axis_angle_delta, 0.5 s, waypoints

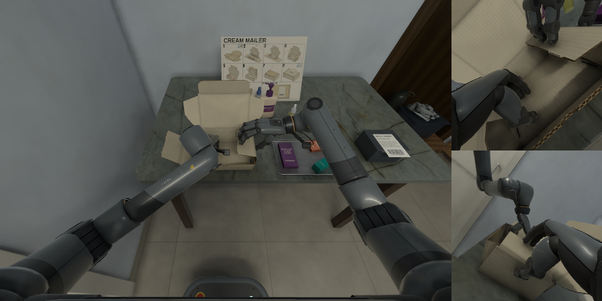R 583 -89 833, 0 57 -82, 0 82 57, 58, tips 17 9 124, 27 81 125, 6 85 124, -16 83 121. L 576 52 768, 0 0 -100, -99 15 0, 41, tips 18 -18 123, 26 -76 124, 6 -77 124, -15 -78 121. Base. Head 0 50. Camera 125 -1 1333, 65 0 -76, 0 -100 0

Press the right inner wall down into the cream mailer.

right position: 0.2 -0.8 -0.1; rotation: 1.00 0.02 0.00 8.2; gripper: 4.1; thumb: 0.0 1.0 -0.1; index: 0.0 -0.6 -0.1; middle: 0.0 -0.7 0.0; ring: 0.1 -0.9 0.0
left position: -0.1 0.2 -1.1; rotation: 0.70 0.71 0.00 0.7; gripper: 4.3; thumb: -0.1 0.2 0.1; index: 0.0 0.0 0.0; middle: 0.0 -0.1 0.0; ring: 0.0 0.0 0.1
base: 0.0 0.0 0.0
head: 0.0 -0.1
